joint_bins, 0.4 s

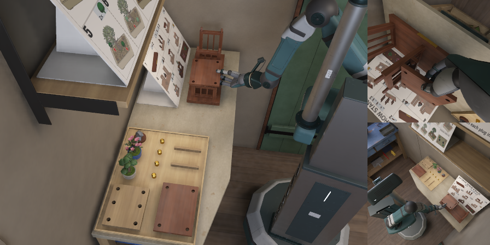R joints -84 41 129 -54 172, 133 575 990, 2 98 20, 14 19 -97, 7, tips 16 42 124, 21 64 125, 4 64 125. Torso joints 684. Base. Camera -959 282 2010, 58 25 -77, 38 -92 0

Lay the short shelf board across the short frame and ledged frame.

128 136 125 123 128 0 128 128 128 128 128 128 128 128 128 128 128 128 128
